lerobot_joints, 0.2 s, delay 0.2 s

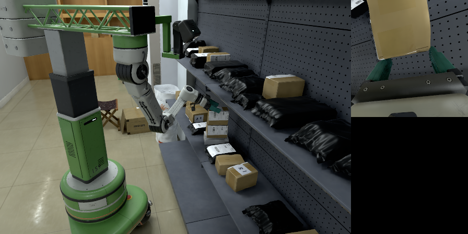R joints -84 21 -14 80 -53 -75 71, 504 592 245, 77 45 -45, -50 87 1, 89. Torso joints 424. Camera 1021 -780 867, -47 77 -43, 85 52 0
{"j1.pos": -83.9, "j2.pos": 21.5, "j3.pos": -14.0, "j4.pos": 79.6, "j5.pos": -53.3, "j6.pos": -75.5, "j7.pos": 70.6, "grip.pos": 94, "t1.pos": 423.6}

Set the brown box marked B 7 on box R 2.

{"j1.pos": -84.3, "j2.pos": 21.3, "j3.pos": -14.2, "j4.pos": 81.4, "j5.pos": -53.1, "j6.pos": -77.0, "j7.pos": 69.6, "grip.pos": 100, "t1.pos": 423.6}
